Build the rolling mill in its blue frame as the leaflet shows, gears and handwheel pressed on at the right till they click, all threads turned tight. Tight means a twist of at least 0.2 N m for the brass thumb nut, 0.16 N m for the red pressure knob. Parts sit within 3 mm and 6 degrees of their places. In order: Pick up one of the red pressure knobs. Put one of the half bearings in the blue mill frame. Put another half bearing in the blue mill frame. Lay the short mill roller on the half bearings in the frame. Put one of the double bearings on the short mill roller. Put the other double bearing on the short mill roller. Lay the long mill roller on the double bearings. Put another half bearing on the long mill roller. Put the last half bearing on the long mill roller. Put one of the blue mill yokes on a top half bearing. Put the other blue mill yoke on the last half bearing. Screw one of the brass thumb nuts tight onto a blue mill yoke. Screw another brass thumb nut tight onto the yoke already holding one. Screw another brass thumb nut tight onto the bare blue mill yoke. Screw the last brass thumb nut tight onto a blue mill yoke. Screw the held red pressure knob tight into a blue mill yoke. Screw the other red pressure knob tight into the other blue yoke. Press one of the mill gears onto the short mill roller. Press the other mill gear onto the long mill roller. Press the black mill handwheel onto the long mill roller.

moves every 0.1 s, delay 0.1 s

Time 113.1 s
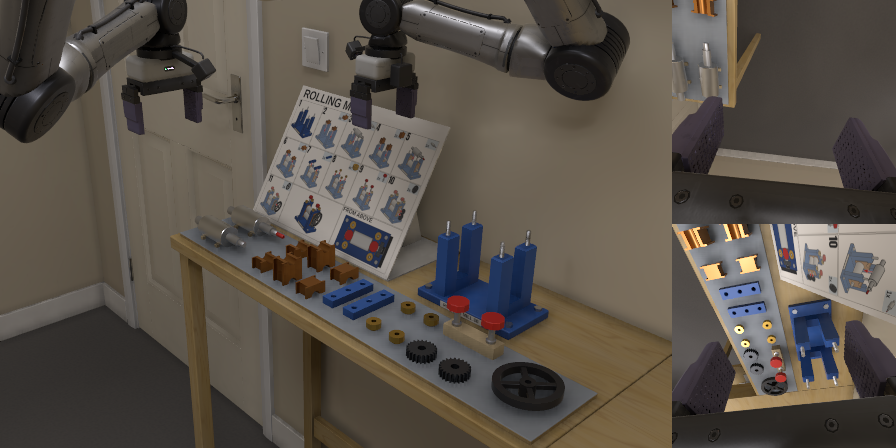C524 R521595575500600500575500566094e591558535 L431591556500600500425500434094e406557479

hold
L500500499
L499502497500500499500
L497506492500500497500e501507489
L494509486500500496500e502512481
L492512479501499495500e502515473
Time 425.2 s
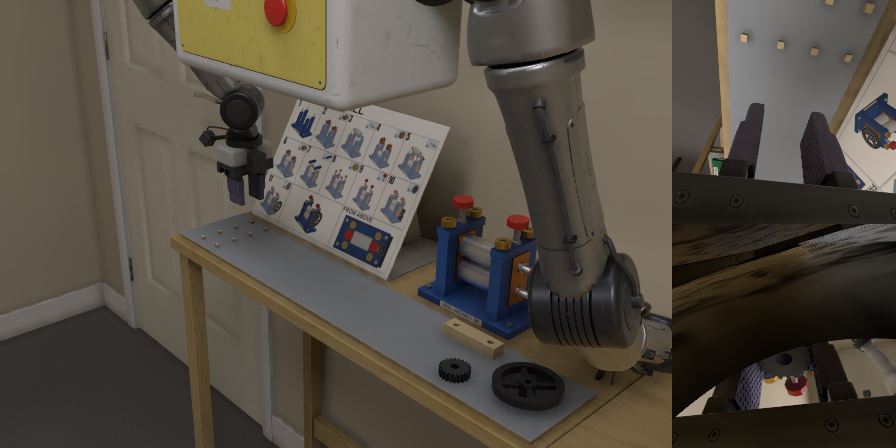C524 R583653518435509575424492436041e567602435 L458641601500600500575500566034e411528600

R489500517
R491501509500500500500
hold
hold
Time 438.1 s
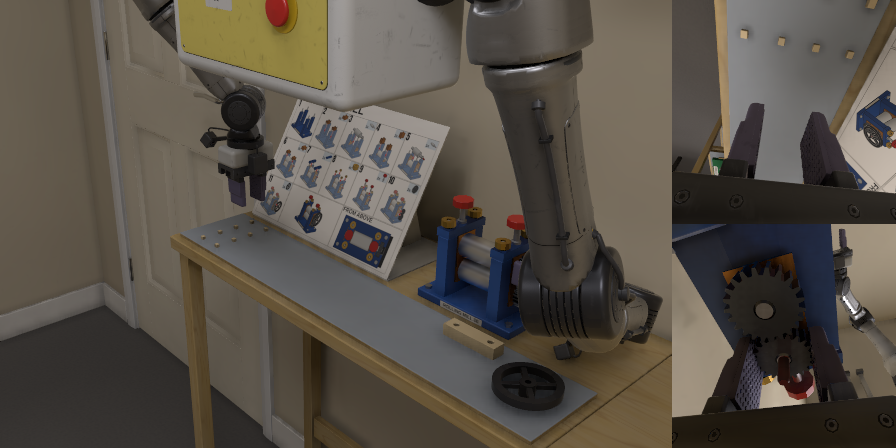C524 R576642530434500575425493434041e564603438 L458642600500600499575500566034e411528600

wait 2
R493500508
R496500503
R500500500
R502500497
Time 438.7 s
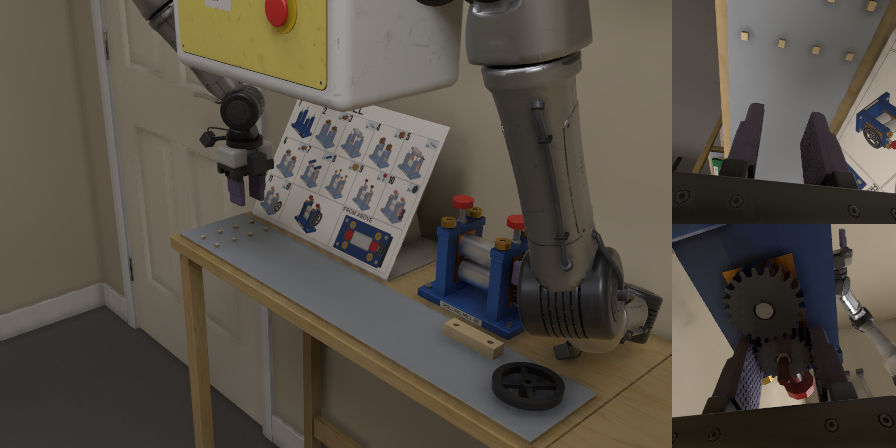C524 R576642530434500575425493434041e564603437 L457641601500600500575500566034e410528600

R503500496
hold
hold
hold
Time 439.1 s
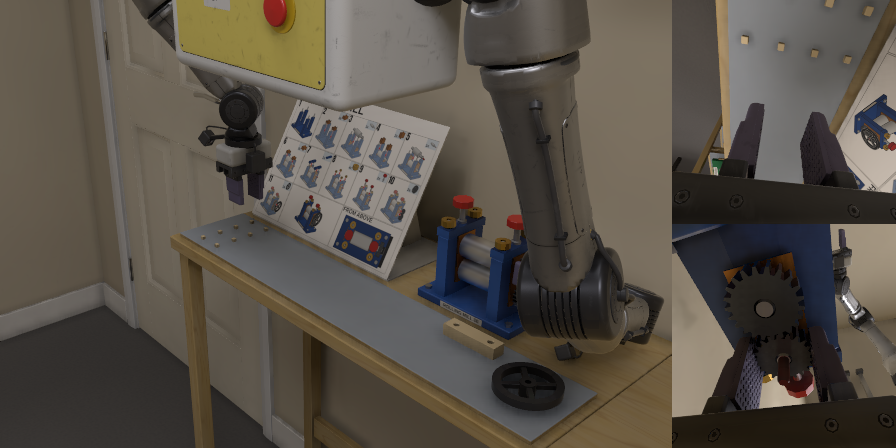C524 R576642529434500575425493434041e564603437 L457641601500600500575500566034e411528600

R501500498500500500514
hold
hold
hold
hold
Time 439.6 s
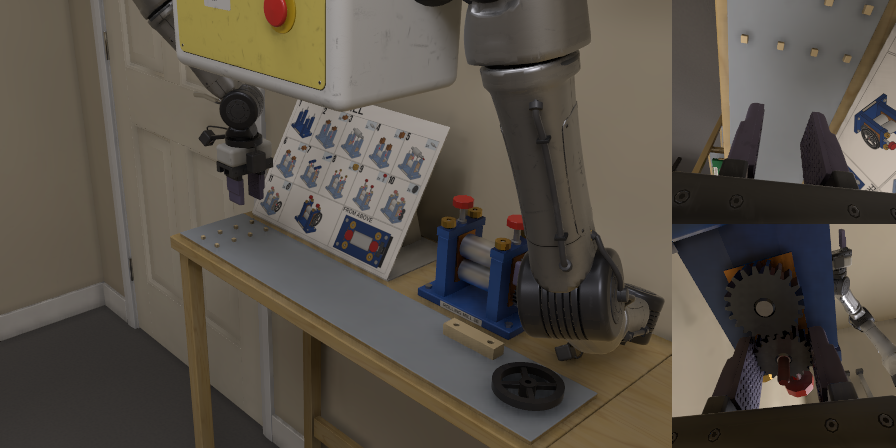C524 R577642529434500576425493435050e564603436 L457641601500600500575500566034e411528600

hold
R501500499
R508500492
R514500485
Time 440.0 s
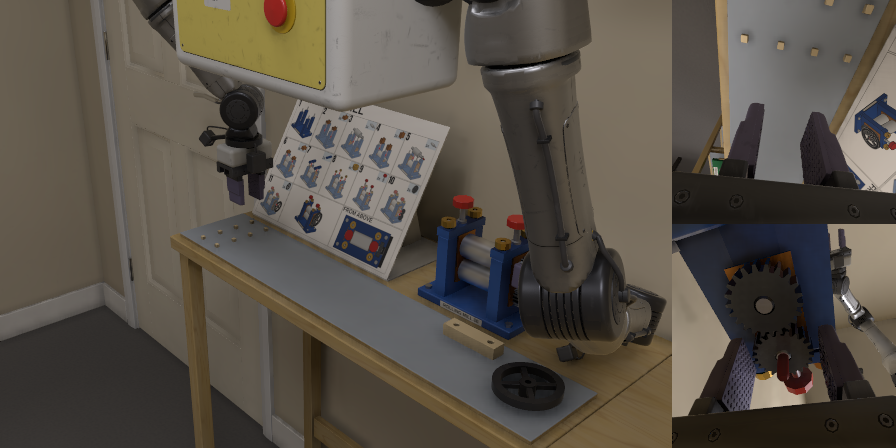C524 R578642527434500575425493435055e565602436 L457641601500600500575500566034e411528600

R511500487e514496489
Re518494490
Re519493492
Re518493493
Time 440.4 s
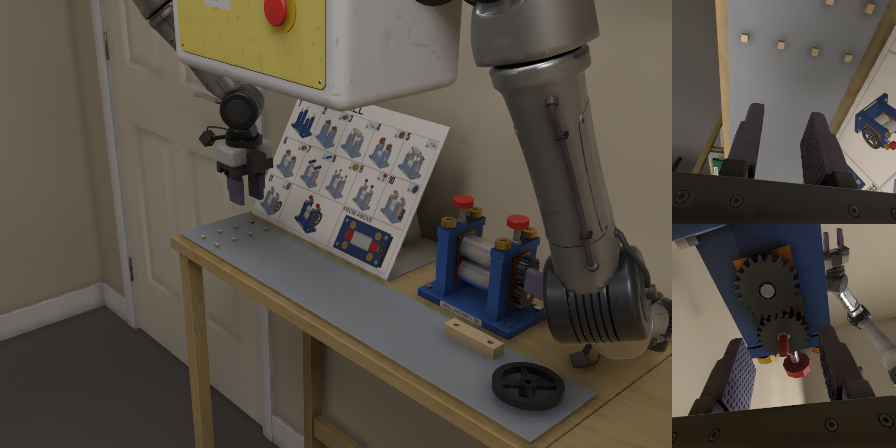C524 R581642524434500575425493434055e569601432 L457641601500600500575500566034e411528600

Re518493494
R501500498500501500476e517493493
R504502487496507500500e508495475
R507505474491515500500
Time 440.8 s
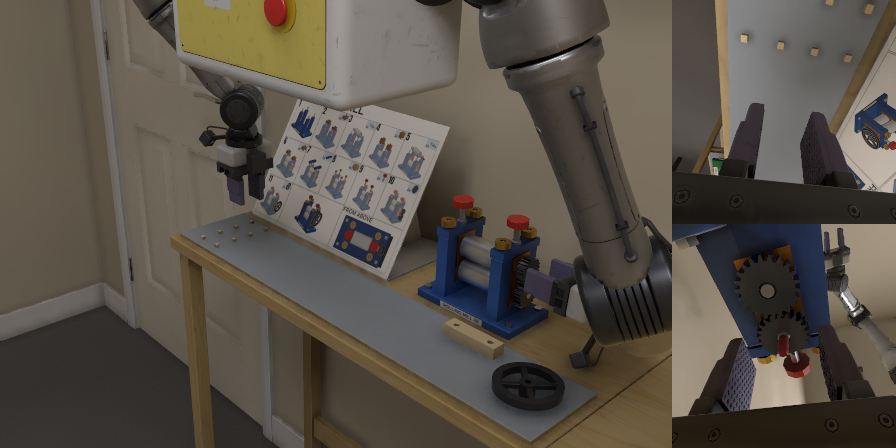C524 R582642523437501578422492438055e577597426 L458641601500600500575500566034e411528600

R501508469486522500500
R495508473484526500500
R491507477484528500500
R491508476484528500500
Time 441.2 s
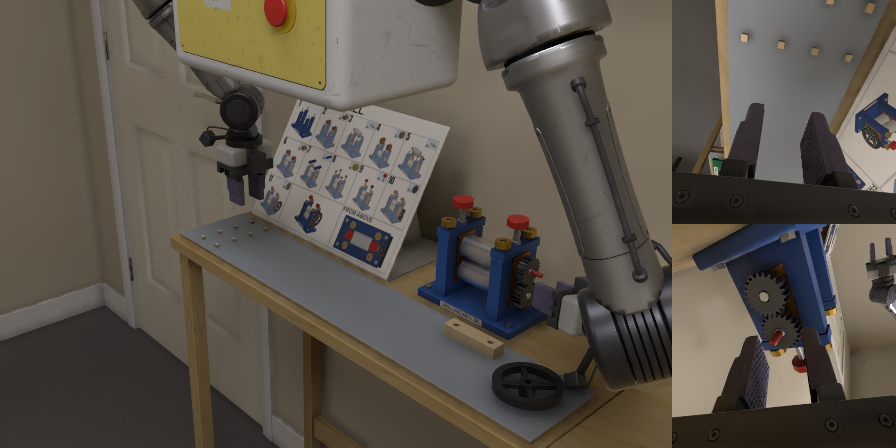C524 R581645512463518591408483466031e571596408 L457641601500600500575500566034e411528600

R492508475484528500500
R492507475484528500500
R492507475484529499500e520479476
R492508473484529499500e522482485
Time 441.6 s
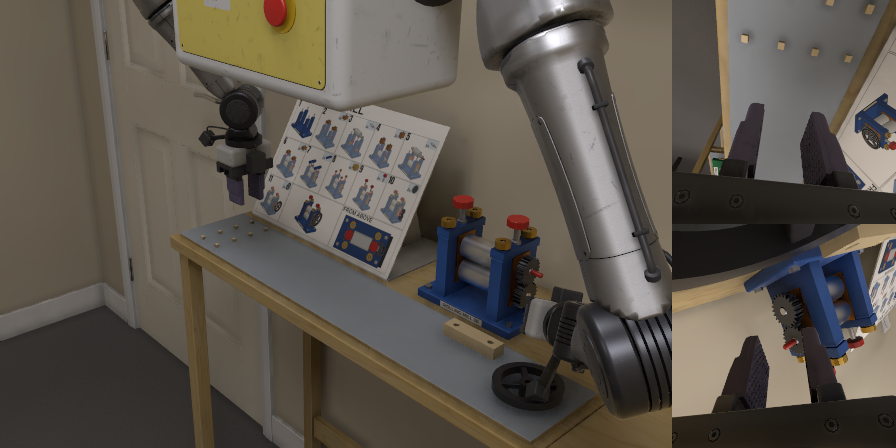C524 R576648500506543590403481516031e569588388 L457641601500600500575500566034e411528600

R493509472483528500500e507491491
R491509471483528500500e490500494
R490508471483528500500
R490507472483527500500
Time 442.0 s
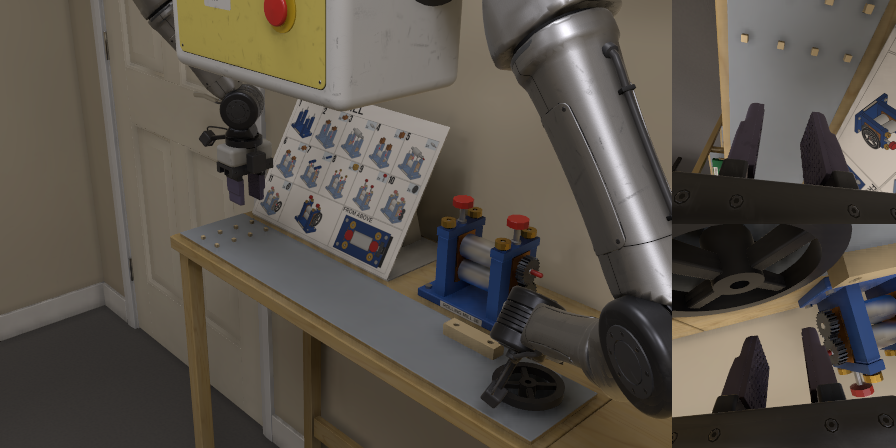C524 R573652488539562568418490557031e567586385 L457641601500600500575500566034e411528600

R492506478486522500500
R495505485491515499500
R499503492495508499500
R500501497
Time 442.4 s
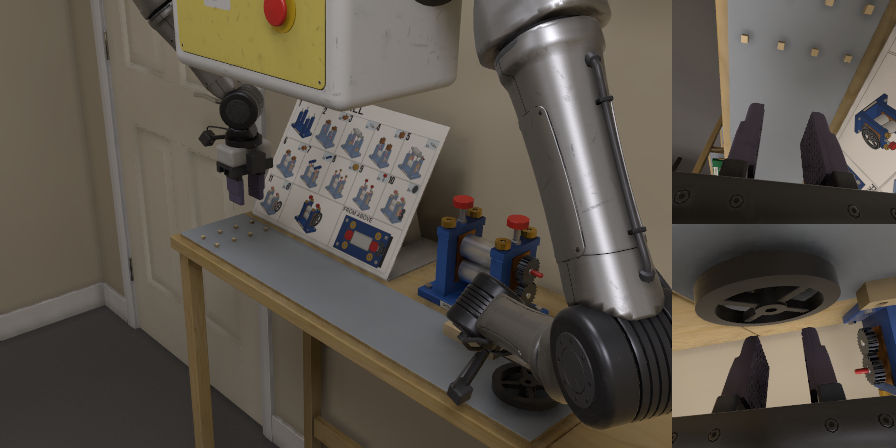C524 R570654480553571547434500575031e558589385 L457641601500600500575500566034e411528600

hold
hold
hold
hold
R501506500
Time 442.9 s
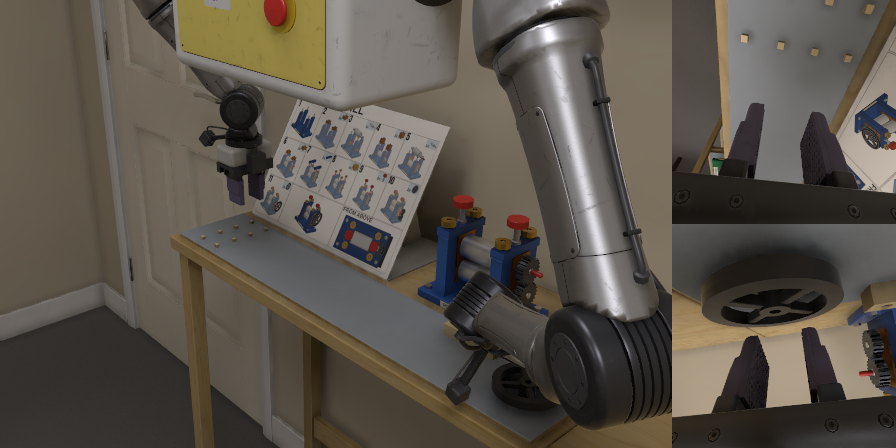C524 R570654480553571546434500575031e558589385 L457641601500600500575500566034e411528600

R502512500
R501514500
R500512500500499500500
R500507500
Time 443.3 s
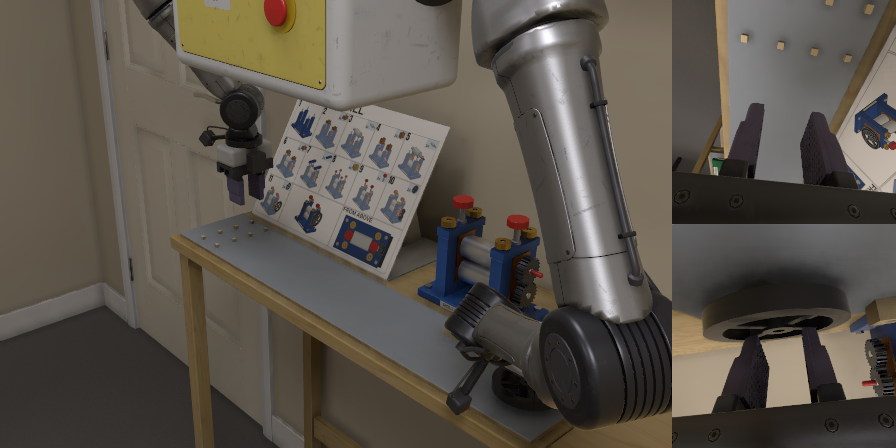C524 R570658480553571546434500575031e557590386 L457641601500600500575500566034e411528600

R500502500
hold
hold
R500500500500500500469
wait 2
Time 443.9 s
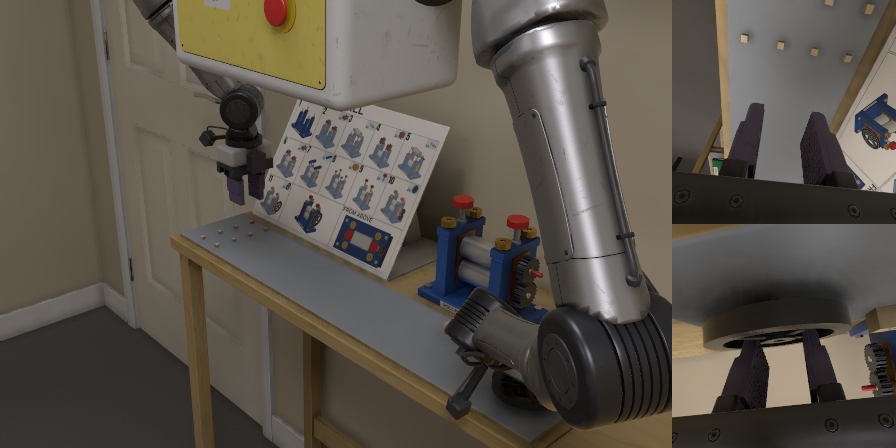C524 R570659481553571547434500575031e557591386 L457641601500600500575500566034e411528600

hold
hold
hold
R500494500
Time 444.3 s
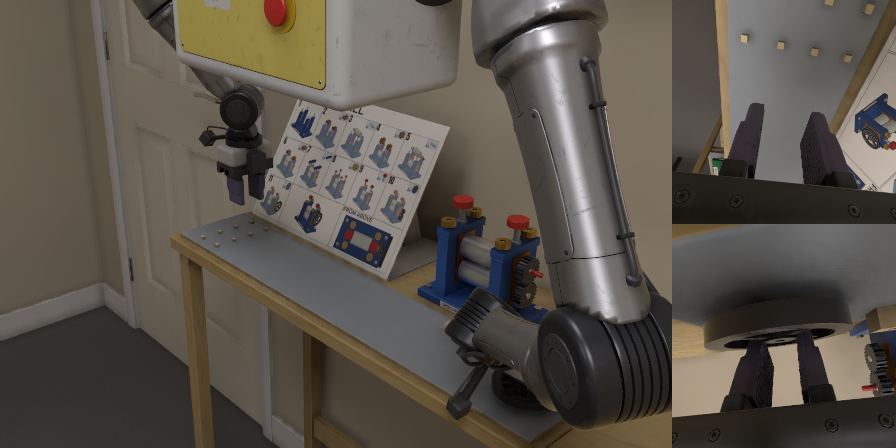C524 R570659481553571547434500575023e557591386 L457641601500600500575500566034e411528600

R500484500
R504480505506500504500
R510483514515499511500
R515488522522498516500
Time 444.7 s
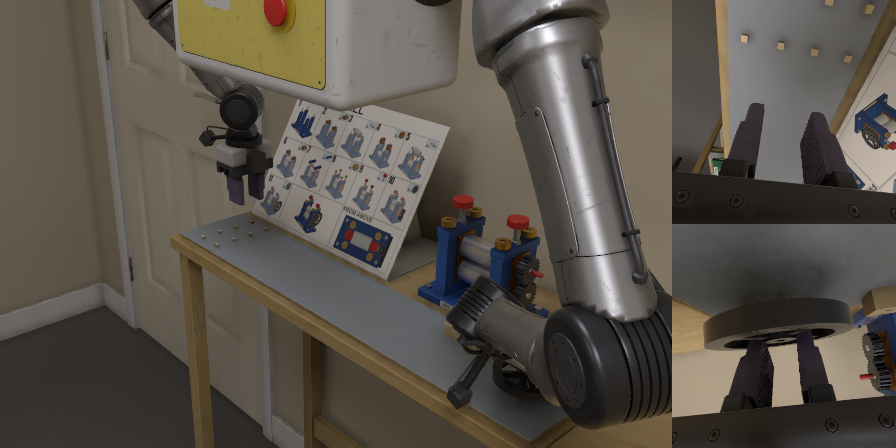C524 R571653482550570551434493575023e560588384 L457641601500600500575500566034e411528600

R517491524525497518500
R516493524525497519500
R516493523525497519500
R517492524526497519500e494507507
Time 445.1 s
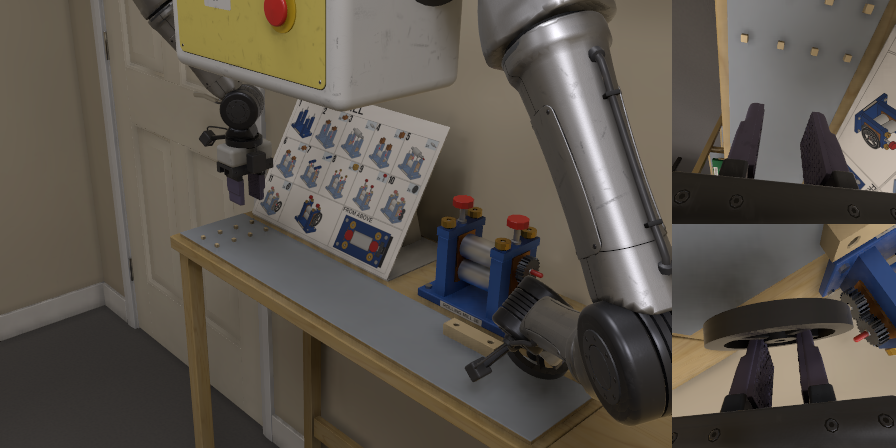C524 R578650492530558576439451562023e564587384 L457641601500600500575500566034e411528600

R516492523526497519500
R517493522525498519500
R517492522525498519500e471522526
R517491522525498518500e472523534
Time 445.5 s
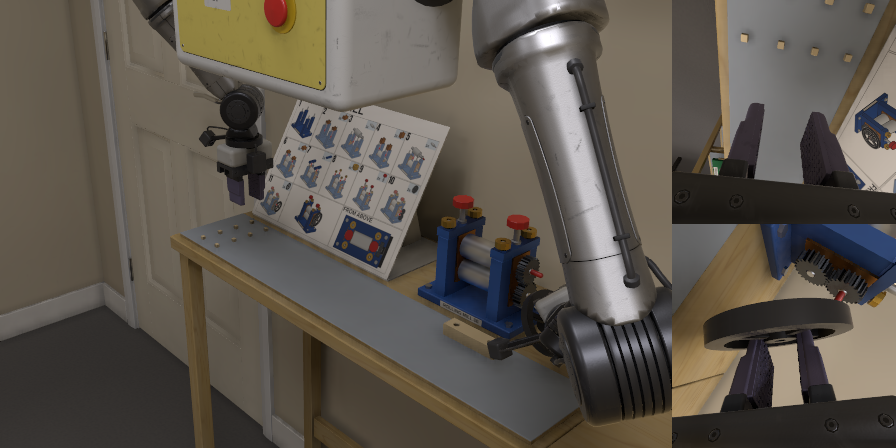C524 R584647501515536592454420539023e559592389 L457641601500600500575500566034e411528600

R517491521525497518500e477521540
R515491522524498517500e482520546
R510492525522498516500e485518549
R501494525516498512500e487513542
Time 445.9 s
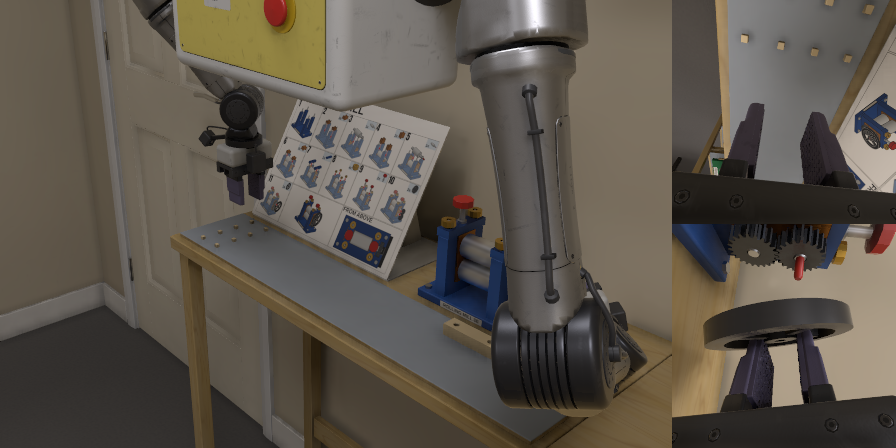C524 R592643510507503600477403505023e549601405 L457641601500600500575500566034e411528600

R493497522508499506500
R491499514
hold
hold
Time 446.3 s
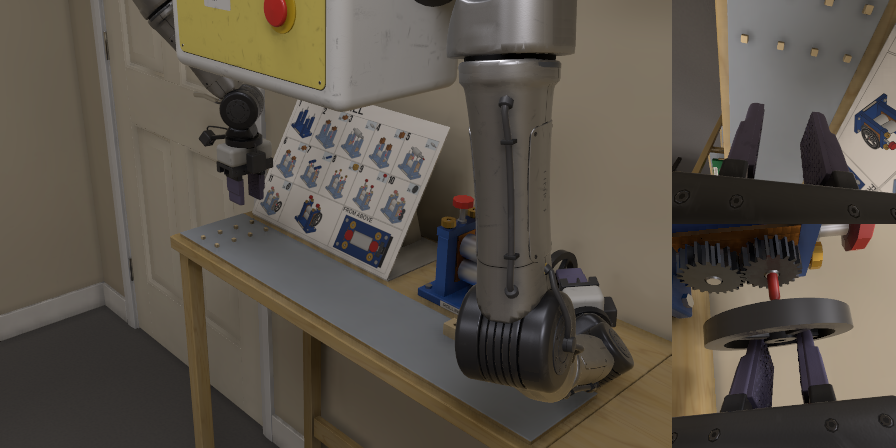C524 R590642519506489599488401490023e544604418 L457641601500600500575500566034e411528600

R500500500
hold
R498500501
R497500502500500501500
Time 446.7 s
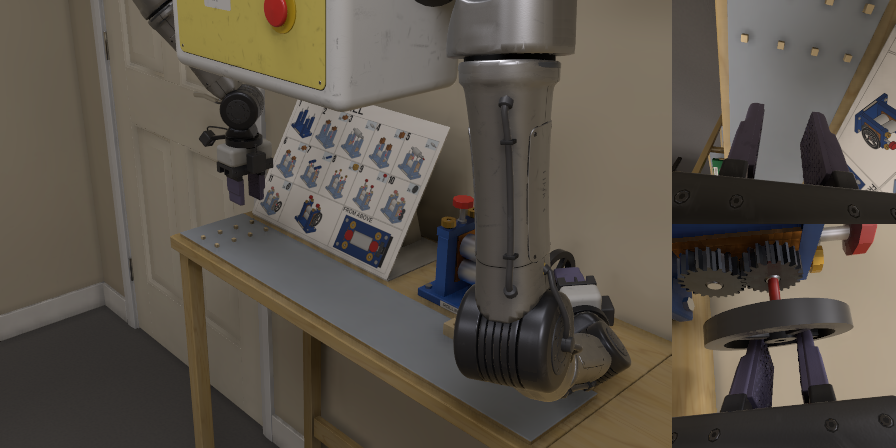C524 R590642519506489599488401490023e544604418 L457641601500600500575500566034e411528600

R496500503
R496500504
R496500505
R496500505
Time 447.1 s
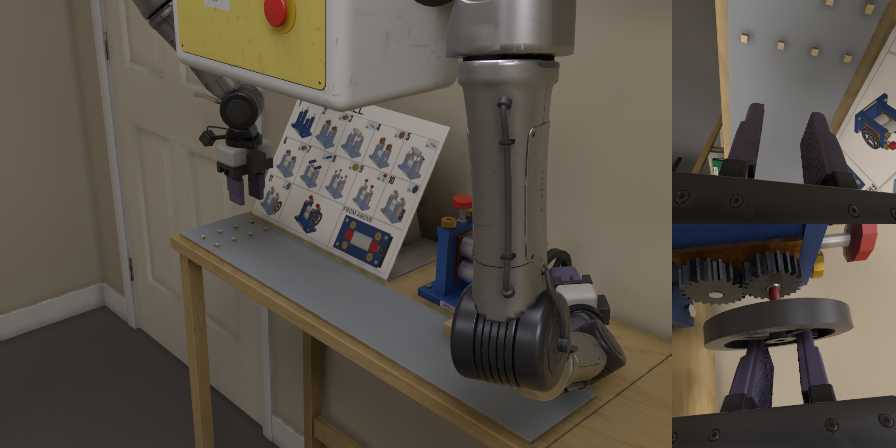C524 R588642520506489599489401490023e543605419 L457641601500600500575500566034e411528600

R496499505
R496499504
R496500504
R496500504
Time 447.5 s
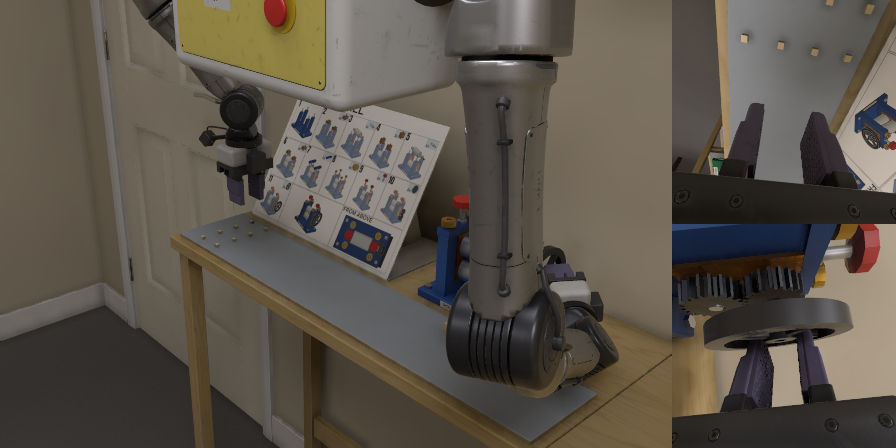C524 R586642522506489599489401490023e542605420 L457641601500600500575500566034e411528600

R497500504
R498500503
R498500502
hold
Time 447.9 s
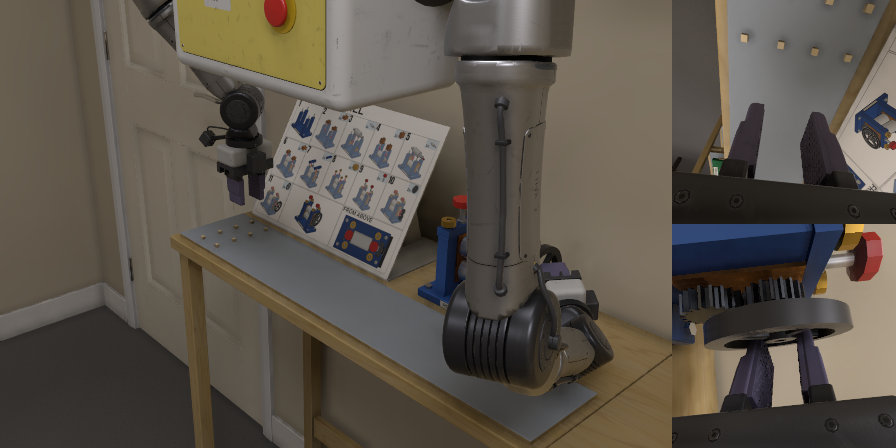C524 R586642523506489599489401490023e542605421 L458641601500600500575500566034e411528600

hold
R496500505
R493500509
R491500511
R489500513
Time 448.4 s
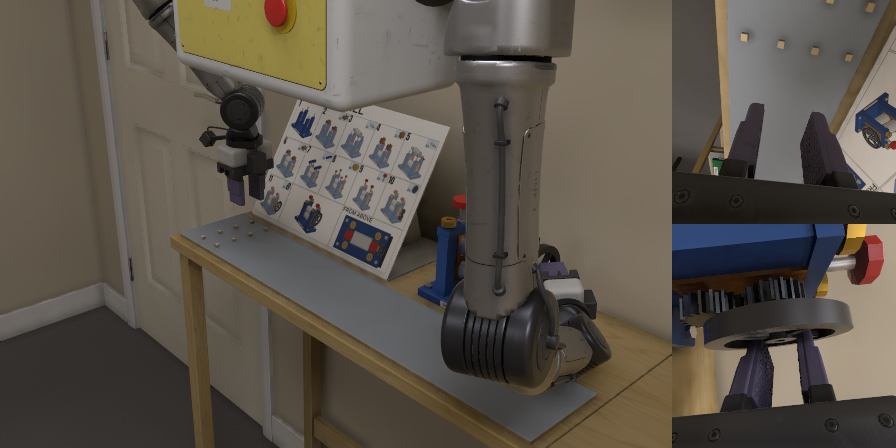C524 R585642524506489599489401490023e541605421 L458642600500600499575500566034e411528600

R489500513
hold
hold
R493500507
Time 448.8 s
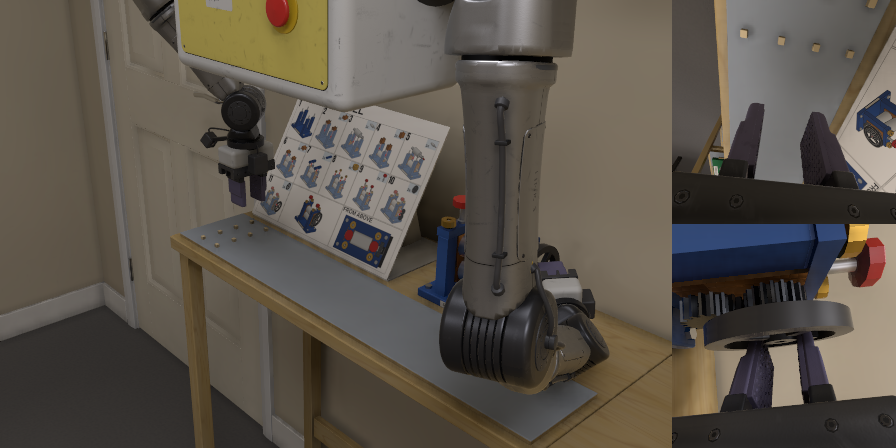C524 R585642524507489599488401490023e541605422 L458642600500600499575500566034e411528600

R497500503
R500500500
R503500497
R503500496
